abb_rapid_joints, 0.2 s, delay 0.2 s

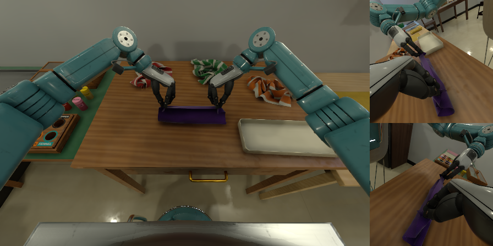R joints 74 26 -50 71 99 -96 -44, 510 -120 919, -32 1 -95, 0 100 1, 0, tips 14 39 125, 21 48 125, 2 46 125. L joints 82 24 -67 69 109 -84 -42, 511 72 920, -33 -2 -94, -1 100 -2, 0, tips 14 -37 126, 22 -47 125, 4 -46 125. Torso joints 249. Base. Head 0 55. Camera 164 0 1292, 57 0 -82, 0 -100 0
T_ROB_R: MoveAbsJ [73.6,25.6,-50.1,70.7,98.6,-95.9,-44.0], vmax, fine, tool0;
T_ROB_R: g_MoveTo 0.0;
T_ROB_R: Set_thumb [14.2,38.6,125.0];
T_ROB_R: Set_index [21.4,48.1,125.0];
T_ROB_R: Set_middle [2.4,46.4,125.1];
T_ROB_L: MoveAbsJ [82.3,24.0,-67.2,68.9,109.1,-84.2,-42.4], vmax, fine, tool0;
T_ROB_L: g_MoveTo 0.0;
T_ROB_L: Set_thumb [14.0,-37.1,125.7];
T_ROB_L: Set_index [22.2,-46.9,124.6];
T_ROB_L: Set_middle [4.1,-46.4,125.2];
Set_torso [248.6];
Set_base [0.0,0.0,0.0];
Set_head [0.1,54.9];

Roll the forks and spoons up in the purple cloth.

T_ROB_R: MoveAbsJ [75.8,21.5,-51.2,59.3,96.5,-96.3,-50.9], vmax, fine, tool0;
T_ROB_R: Set_thumb [18.3,67.7,112.3];
T_ROB_R: Set_index [18.9,31.2,116.5];
T_ROB_R: Set_middle [4.8,37.8,120.8];
T_ROB_L: MoveAbsJ [82.9,19.4,-67.5,57.7,108.1,-86.0,-48.9], vmax, fine, tool0;
T_ROB_L: Set_thumb [18.3,-68.3,112.6];
T_ROB_L: Set_index [18.4,-30.9,116.8];
T_ROB_L: Set_middle [4.9,-38.0,120.5];
